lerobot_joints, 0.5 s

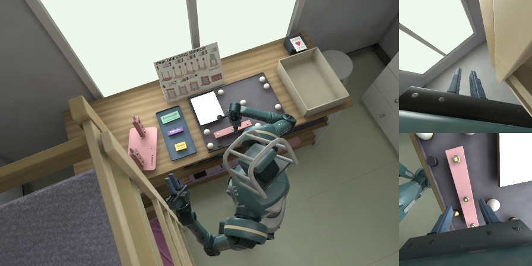R joints -39 38 37 131 -129 104 149, 207 -429 94, 0 0 -100, 56 -83 0, 60. L joints 21 10 -9 138 66 -24 114, 395 89 567, 44 -57 69, 24 82 53, 20. Torso joints 422. Base. Camera 126 387 1800, 15 -39 -91, -97 -23 -6
{"right_j1.pos": -38.9, "right_j2.pos": 37.5, "right_j3.pos": 36.7, "right_j4.pos": 131.3, "right_j5.pos": -128.9, "right_j6.pos": 104.2, "right_j7.pos": 149.0, "right_grip.pos": 55, "left_j1.pos": 21.1, "left_j2.pos": 9.8, "left_j3.pos": -9.3, "left_j4.pos": 138.5, "left_j5.pos": 65.6, "left_j6.pos": -24.0, "left_j7.pos": 114.1, "left_grip.pos": 19, "t1.pos": 422.4, "forward.pos": 0.0, "left.pos": 0.0, "turn_left.pos": 0.0}

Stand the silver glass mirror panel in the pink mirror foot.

{"right_j1.pos": -39.1, "right_j2.pos": 35.6, "right_j3.pos": 31.3, "right_j4.pos": 126.3, "right_j5.pos": -133.9, "right_j6.pos": 97.6, "right_j7.pos": 146.5, "right_grip.pos": 55, "left_j1.pos": 21.1, "left_j2.pos": 9.8, "left_j3.pos": -9.3, "left_j4.pos": 138.4, "left_j5.pos": 65.6, "left_j6.pos": -24.1, "left_j7.pos": 114.1, "left_grip.pos": 19, "t1.pos": 422.4, "forward.pos": 0.0, "left.pos": 0.0, "turn_left.pos": 0.0}
